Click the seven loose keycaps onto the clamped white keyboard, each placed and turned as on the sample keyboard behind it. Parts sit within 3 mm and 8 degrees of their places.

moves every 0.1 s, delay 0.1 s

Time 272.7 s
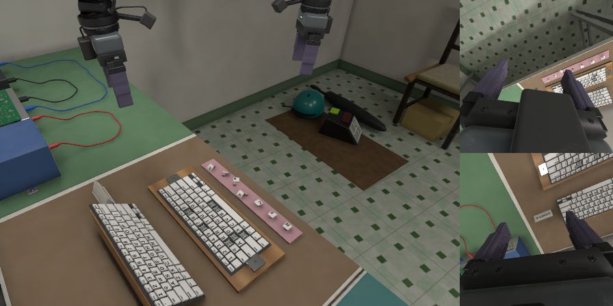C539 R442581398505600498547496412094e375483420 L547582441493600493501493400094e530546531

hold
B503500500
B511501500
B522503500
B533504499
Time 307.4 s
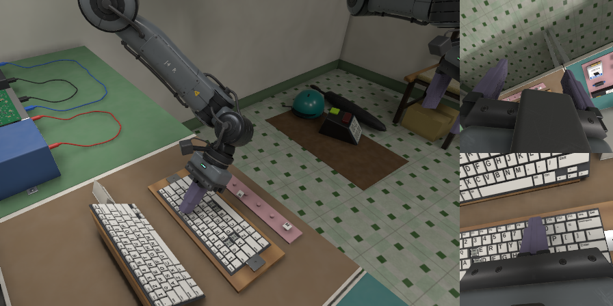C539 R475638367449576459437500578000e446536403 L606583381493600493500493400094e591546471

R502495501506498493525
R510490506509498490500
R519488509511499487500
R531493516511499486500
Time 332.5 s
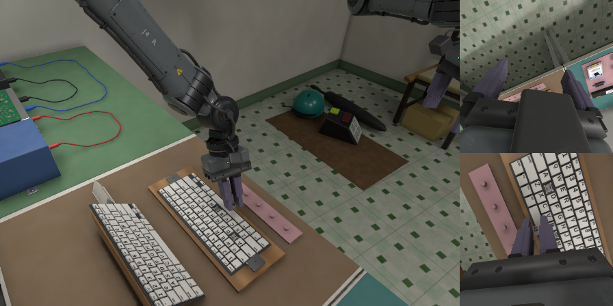C539 R504635368517593468412500453015e447510365 L607582381493600493500493400094e591546471

R500500488497517499500
R499500489496517499500
R499499489496517499500
R499500489496518500500
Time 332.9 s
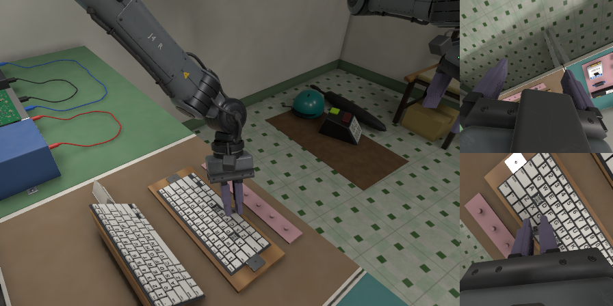C539 R503634363508591458402500481015e448512366 L607582381493600493500493400094e591546471

R500500488497518500500
R500499489497517500500
R499499489497517500500
R499500490497517500500
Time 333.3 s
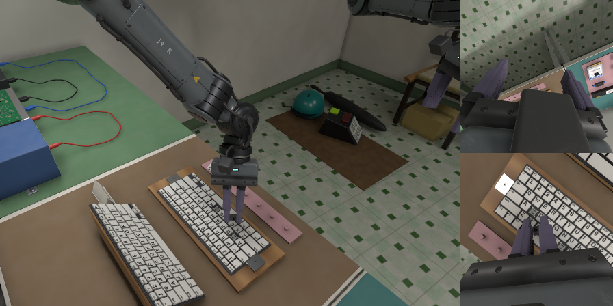C539 R503634358496588453400500508015e449515368 L607582381493600493500493400094e591546471

R500500491497517501500
R500500492496517501500
R500500493497516501500
R499500497498510501500
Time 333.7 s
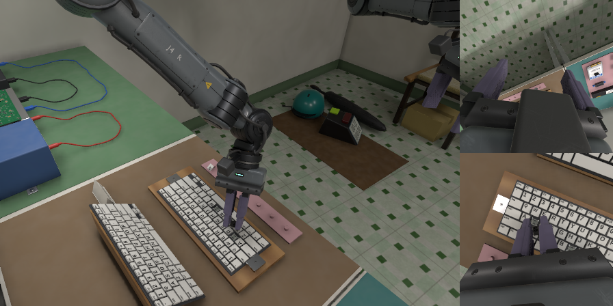C539 R503634354485586451405500530015e450520371 L607582381493600493500493400094e591546471

hold
hold
hold
R500499497499507500500
R500499495498515501500
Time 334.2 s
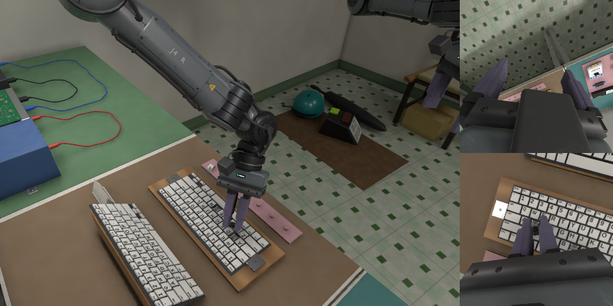C539 R502634353480585451408500539015e451522373 L607582381493600493500493400094e591546471

R500500496497518502500
R499500497497518502500
R499502497497517502500
R499504498497516503500
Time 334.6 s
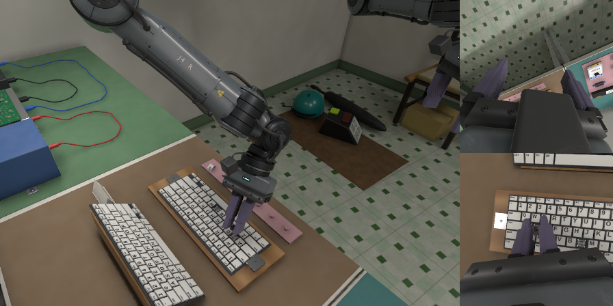C539 R502634351466583455420500560015e453529381 L607582381493600493500493400094e591546471

R500505499498514502500
R500505500499511502500
R499506500499506501500
R500505500
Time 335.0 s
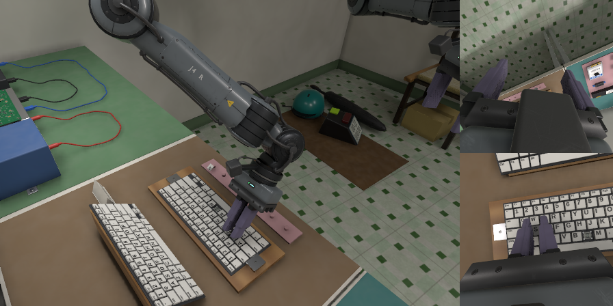C539 R502636351454580461435500576015e458536387 L607582381493600493500493400094e591546471

R500503499
hold
hold
hold
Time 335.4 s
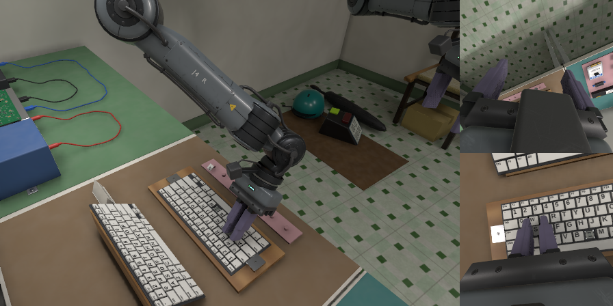C539 R502638351454580461436500577015e459536387 L607582381493600493500493400094e591546471

R500501500
R500502500500500500510
R501502501500500500506
hold
R500500500
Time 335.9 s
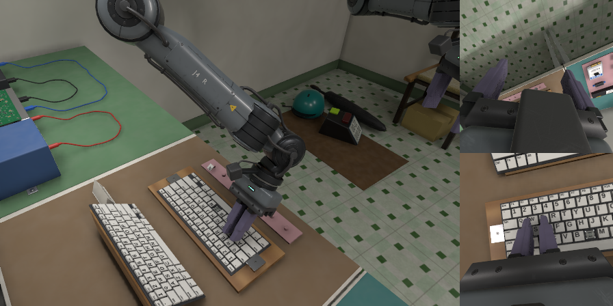C539 R502638351454580461436500577015e459536387 L607582381493600493500493400094e591546471

hold
hold
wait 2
R500498499
R499495499500500500479
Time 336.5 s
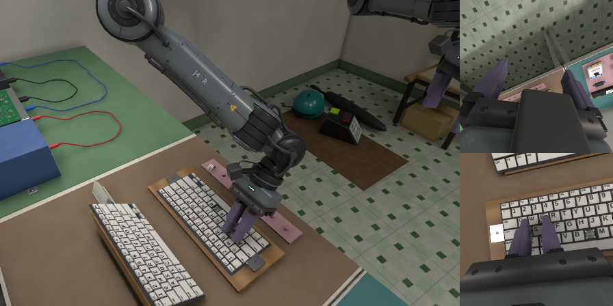C539 R502638351454580461436500577021e459536387 L607582381493600493500493400094e591546471

R499496499
hold
hold
hold
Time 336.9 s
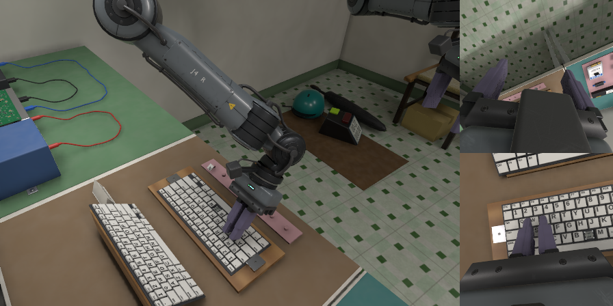C539 R502637350454580461436500577013e459536387 L607582381493600493500493400094e591546471

hold
hold
R500504500
R500507500
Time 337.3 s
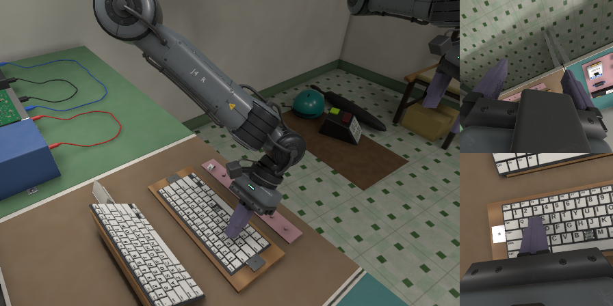C539 R502637350454580461436500577000e459536387 L607582381493600493500493400094e591546471

R500509500
R500510501
R501510501
hold
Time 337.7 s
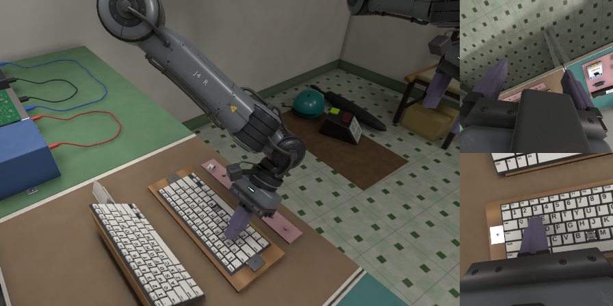C539 R501638350453579461436500577000e460536387 L606582381493600493500493400094e591545471

hold
hold
R500502501502500497500
R500494502504500495525
R498489508506501493500
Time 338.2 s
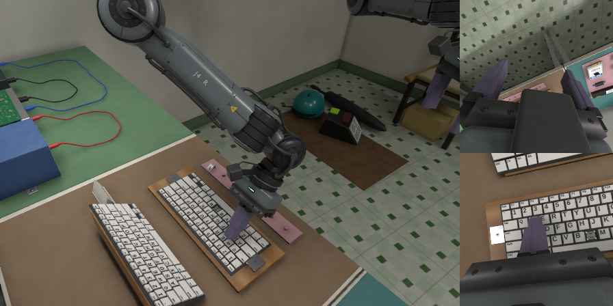C539 R501638350453579462436500577000e459537387 L606583381493600493500493400094e591546471

R495488514506501492500
R490493526506500491500
R488498537507501491500
R487501544507501492500
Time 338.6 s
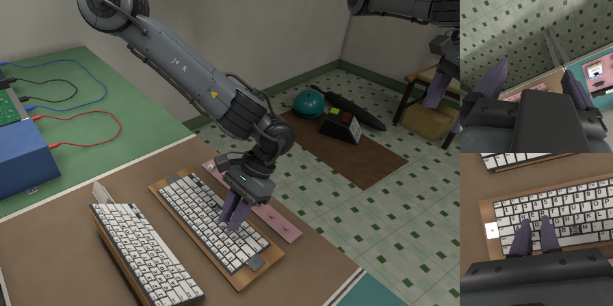C539 R500634355462587469437500578019e449535395 L607582381493600493500493400094e591546471

R487502547507501491500
R486502547507501491500
R485502547507501492500
R487502547507501492500
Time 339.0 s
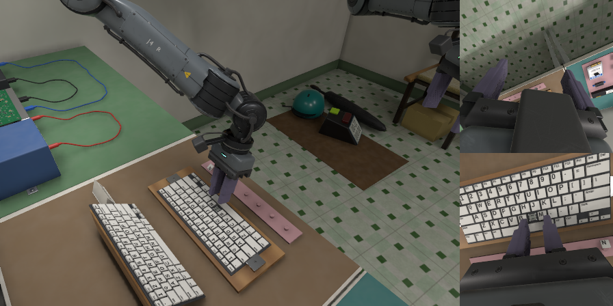C539 R494635377475595480438500579025e437529404 L607582381493600493500493400094e591546471

R487501547507501491500
R486501545507501491500
R487502542507501492500
R491503532506500493500
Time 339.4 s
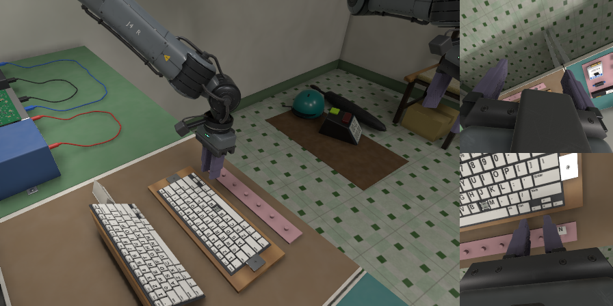C539 R488635398488599491439500580025e428521408 L607582381493600493500493400094e591546471

R495504520504500494500
R498503509
R499501503501500499500
hold
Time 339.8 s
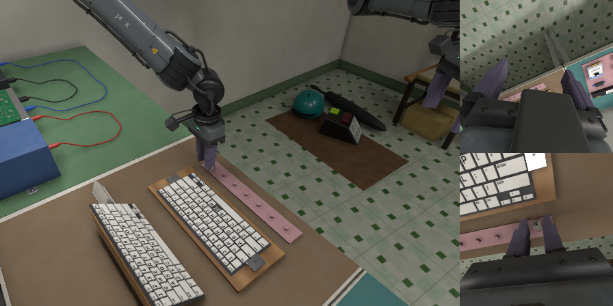C539 R485636408496600497440500580025e424517409 L607582381493600493500493400094e591546471

hold
R501506498
R501512498
R502512499
